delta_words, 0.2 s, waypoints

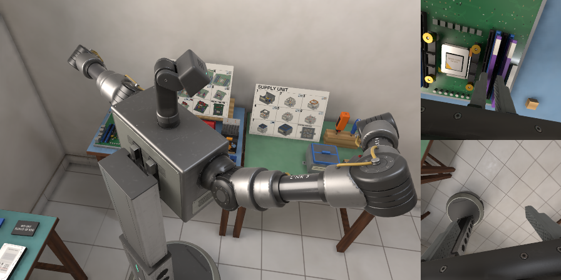R 494 808 555, 0 100 0, 69 0 -72, 110. L -381 1208 1205, 0 100 0, 99 0 -12, 13. Base. Camera 2129, 3 73 69, 100 -4 0

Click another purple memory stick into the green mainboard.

R near 1 L right 33 up 12 near 7 tipaway 0 open 5 B500500500
